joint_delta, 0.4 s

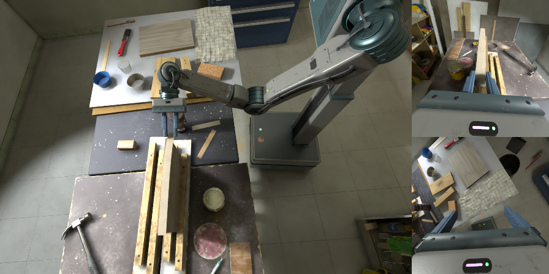R joints 9 110 135 -84 61 67, 438 -382 429, 42 9 -90, -28 -93 -23, 110. L joints 38 -1 82 -70 -105 -117, 652 423 288, -5 91 -42, 100 6 0, 24. Torso joints 934. Camera 452 714 959, 10 -39 -92, -99 -7 -8

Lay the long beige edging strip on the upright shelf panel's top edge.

L506500484509502516497
